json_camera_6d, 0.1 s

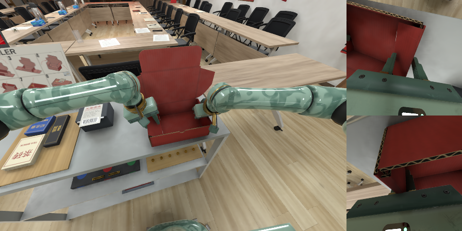R 128 3 551, -11 27 96, -97 17 -16, 9. L -91 33 486, 23 53 81, -94 34 4, 42. Base. Head -8 48. Camera 437, 0 -67 -75
{"right": {"position": [0.128, 0.003, 0.551], "rotation": [0.207, 0.948, -0.243, -0.973, 0.172, -0.157], "gripper": 0.009}, "left": {"position": [-0.091, 0.033, 0.486], "rotation": [0.255, 0.774, -0.580, -0.940, 0.339, 0.040], "gripper": 0.042}, "base": [0.000, 0.000, 0.000], "head": [-0.133, 0.843]}

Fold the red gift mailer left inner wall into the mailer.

{"right": {"position": [0.127, 0.007, 0.556], "rotation": [0.206, 0.953, -0.220, -0.971, 0.172, -0.164], "gripper": 0.007}, "left": {"position": [-0.093, 0.035, 0.495], "rotation": [0.254, 0.817, -0.518, -0.960, 0.277, -0.034], "gripper": 0.038}, "base": [0.000, 0.000, 0.000], "head": [-0.133, 0.843]}
